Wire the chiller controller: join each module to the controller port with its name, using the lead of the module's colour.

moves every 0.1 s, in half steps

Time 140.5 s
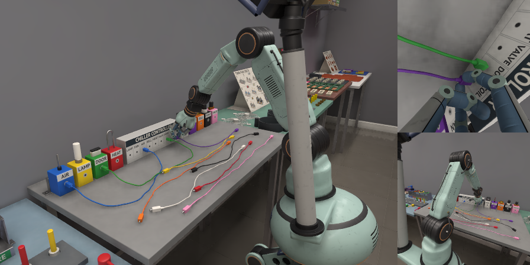C519 R474622575458586529428449548019t500528600i512499643m488499643e547512510

hold
R496500502
R499500501
R499500501
hold
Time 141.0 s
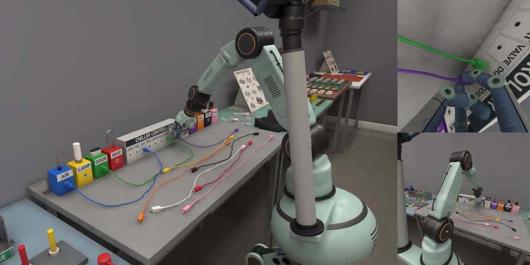C519 R474622575458586529428449548019t500528600i511498642m488499642e546512510

R499500501
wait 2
Rt500500502i508505499m492505499
hold
Ri508505499m492505499
Rt500500499i509506500m491506500
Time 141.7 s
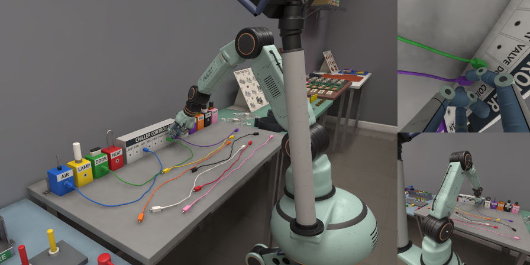C519 R474622576458586529428449548028t500528602i518503641m481503641e546512510

Ri503505503m498505503
Ri499505504m502504504
Ri495503503m506502503
Ri496502503m504502503
Rt500500501i497501502
